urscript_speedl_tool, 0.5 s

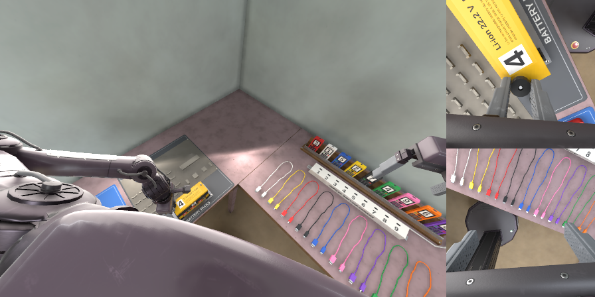R 430 353 157, 0 100 0, 94 0 -34, 110. L -216 704 203, 0 100 0, 9 0 -100, 24. Base. Head 20 54. Camera 1608, 0 81 58, 100 0 0

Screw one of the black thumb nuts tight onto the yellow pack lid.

speedl(in_tool([0.000, 0.000, 0.000, 0.00, 0.00, 0.00]), a=5) # right
rq_move(0) # right
speedl(in_tool([0.000, -0.001, 0.000, -0.01, 0.00, 2.07]), a=5) # left
rq_move(213) # left
set_base([0.000, 0.000, 0.000])
set_head([0.00, 0.00])
